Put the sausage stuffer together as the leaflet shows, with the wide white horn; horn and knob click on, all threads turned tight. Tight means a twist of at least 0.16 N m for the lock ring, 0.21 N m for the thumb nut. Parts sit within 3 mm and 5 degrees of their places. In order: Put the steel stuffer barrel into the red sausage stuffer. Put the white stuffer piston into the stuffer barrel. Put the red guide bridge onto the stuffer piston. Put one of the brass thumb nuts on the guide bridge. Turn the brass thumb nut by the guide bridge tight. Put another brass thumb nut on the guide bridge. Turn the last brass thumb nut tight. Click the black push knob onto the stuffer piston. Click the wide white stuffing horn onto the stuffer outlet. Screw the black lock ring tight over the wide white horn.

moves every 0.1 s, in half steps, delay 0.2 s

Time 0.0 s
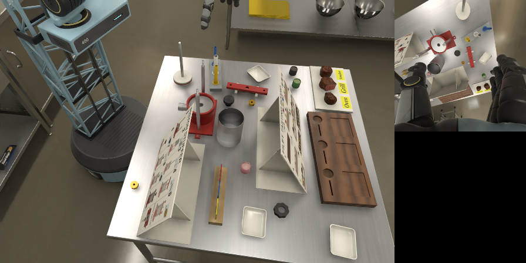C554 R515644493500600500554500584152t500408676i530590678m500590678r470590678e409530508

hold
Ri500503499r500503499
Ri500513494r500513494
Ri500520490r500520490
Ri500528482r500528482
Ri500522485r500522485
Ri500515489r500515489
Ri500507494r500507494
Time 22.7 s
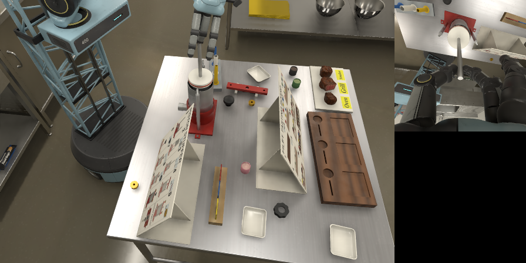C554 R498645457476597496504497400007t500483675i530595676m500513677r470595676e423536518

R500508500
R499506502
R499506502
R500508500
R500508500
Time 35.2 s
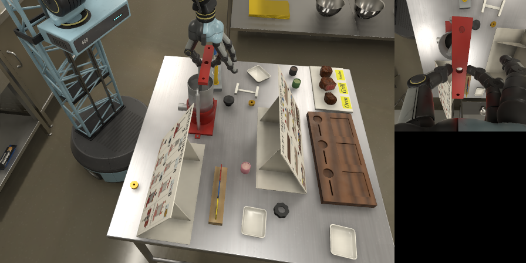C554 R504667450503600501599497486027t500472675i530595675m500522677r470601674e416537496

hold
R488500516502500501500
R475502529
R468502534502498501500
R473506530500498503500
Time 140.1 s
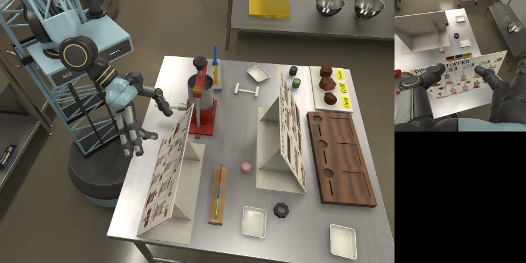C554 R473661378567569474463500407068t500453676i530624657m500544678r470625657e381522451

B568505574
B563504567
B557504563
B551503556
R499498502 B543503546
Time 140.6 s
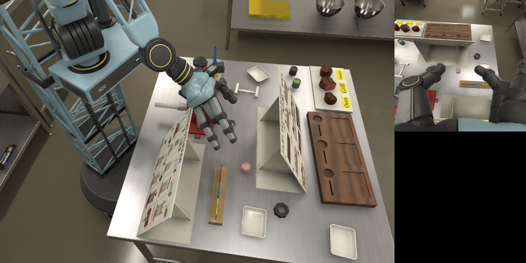C554 R525661390572569492489500401068t500453676i530624657m500544678r470625657e417522436

B534502536
B524501525
R496498499 B514501513
R496498495
hold
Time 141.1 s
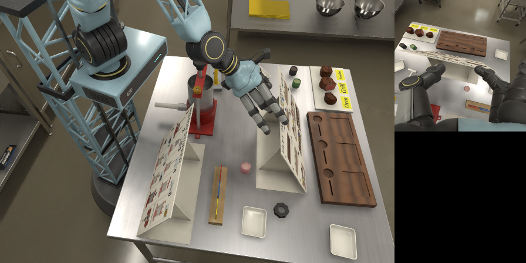C554 R554661403572569504505500400068t500453676i530624657m500544678r470625657e439522432

hold
hold
hold
hold
R505502479 B500500500
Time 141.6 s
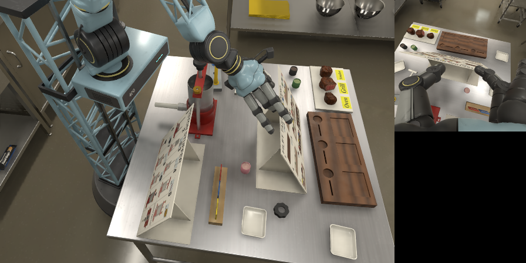C554 R555661403572569504506500400068t500453676i530624657m500544678r470625657e441522432

R512506457499502504500
R517510438500502510500
R520510435499504514500
R520506435500506517500e532510483
R518506437499506519500e538510498
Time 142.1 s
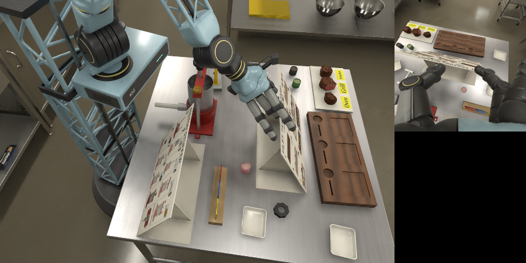C554 R557662396570572504505500400068t500453676i530624657m500544678r470625657e443524428

R518506444499506519500e542512503
R518508444499506519500e543514502
R518508441499508519500e549516501
R519516432499508522500
R523520423499510526500
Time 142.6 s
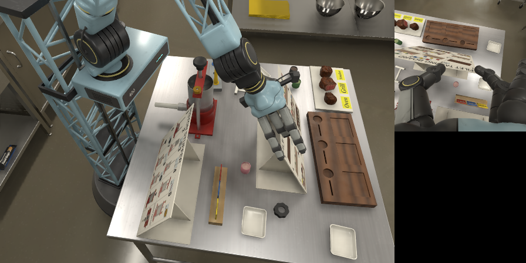C554 R561664380558581501500501400068t500453676i530624657m500544678r470625657e453527425

R526530413499510532500
R528540409500510534500
R528554414502510536500e612566475
R526570420502512536500e603576453
R523584430502512536500e590584437
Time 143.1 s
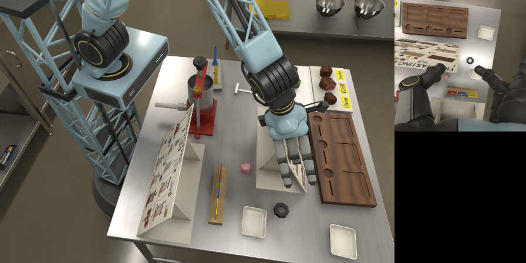C554 R566670363540592498493501400068t500453676i530624657m500544678r470625657e473535423

R519596442504512535500e580590427
R515602462504512535500e580594437
R511606478505512533500e579598451
R507608490505510533500e581604467
R505608496505510533500e575610468
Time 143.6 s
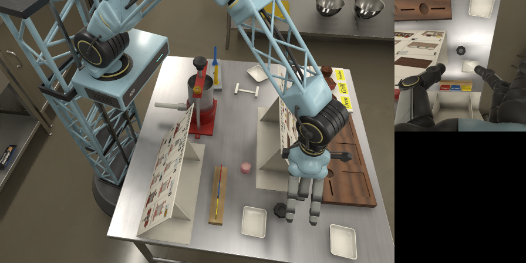C554 R571693344506600500482501402068t500453676i530624657m500544678r470625657e496557408

R504606498507510532500e560612454
R503604500506510529500e545614444
R502600497506508526500e537616445
R503596500506506519500e532606462
R502588501503504512500e529590477
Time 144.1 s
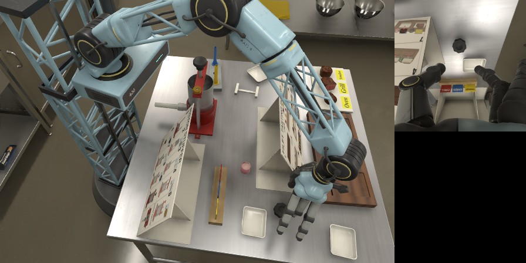C554 R572720342477597507473500404068t500453676i530624657m500544678r470625657e513585397

R499568502501502506500
R500544500
R500520500
hold
hold
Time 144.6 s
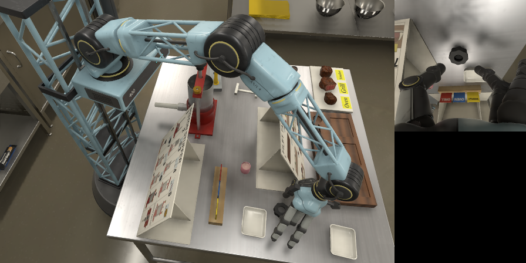C554 R572739342467594510469500405068t500453676i530624657m500544678r470625657e520606391

hold
R500500500
hold
R500500497
hold
hold
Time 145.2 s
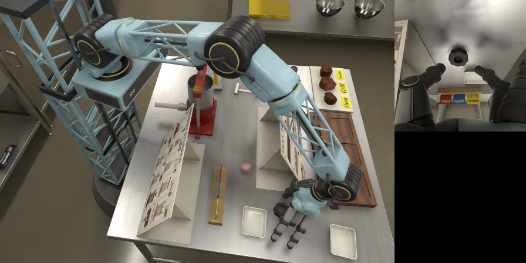C554 R572740342468594510469500405068t500453676i530624657m500544678r470625657e520606391

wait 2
R500504503
R502508504502500501500
R501510506
R502510504
R502510504
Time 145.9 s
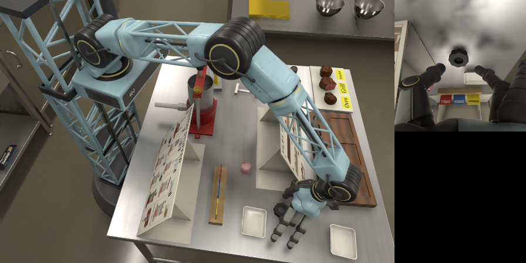C554 R572741343467594511469500405068t500453676i530624657m500544678r470625657e520607390

R500510503
R500512503
R500510500
R500512500
R500512500t500502500m500498500
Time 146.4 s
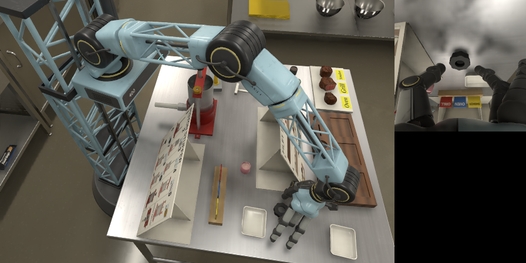C554 R572744343467594511469500405068t500453676i530624657m500544678r470625657e521609390

R499512502m500497500
R500510500t500509499i500496503m500487498r500496504
R500508500t500503500i500501500m500498500r500501500
R500508500t500507499i500499501m500492499r500498502
R500506500t500498500i500503498m500505501r500501499
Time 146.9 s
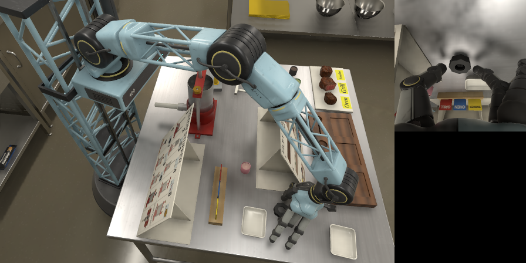C554 R572747343467594511469500405057t500457676i530622659m500537677r470624658e521611390

R500506500i500501499r500501499
R500506500
R500508500m500502500r500502498
R500508500
R500508500t500501500m500498500
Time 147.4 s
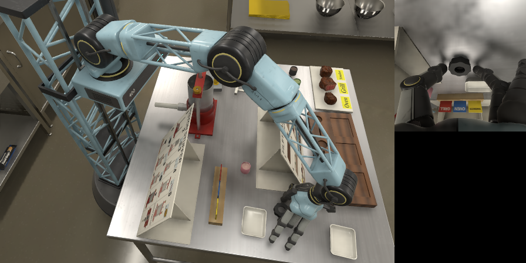C554 R572749343467594511469500405060t500457675i530624657m500540678r470623659e522612390

R499500502t500504500m500495500
hold
Rt500504500
R500500500t500504500m500496500
Rt500504500m500496500
Rt500499500m500500501
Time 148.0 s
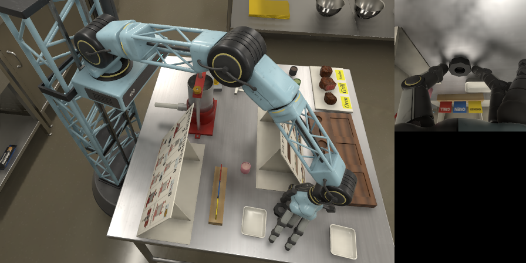C554 R572749344467594511469500405053t500460675i530625657m500536678r470622659e522613390

Rt500510498i500497503m500484496r500500499
Rt500520495i500494505m500469490r500497503
Rt500528491i500493506m500459483r500493505
Ri500492506m500461484r500493506
Rt500529491i500492506m500460484r500492506
Ri500492506r500492505
